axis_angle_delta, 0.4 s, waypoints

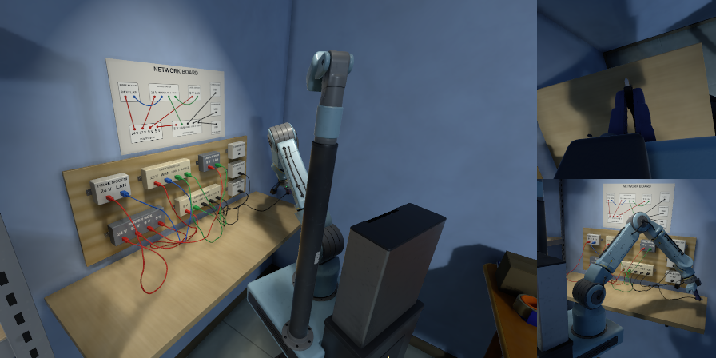R 571 -269 946, 15 -48 -87, -95 -30 0, 9. Base. Camera -395 556 1496, 76 -54 -36, -56 -83 6

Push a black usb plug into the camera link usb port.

position: 0.0 3.8 6.2; rotation: 0.01 0.00 1.00 32.4; gripper: 0.0
base: 0.0 0.0 0.0
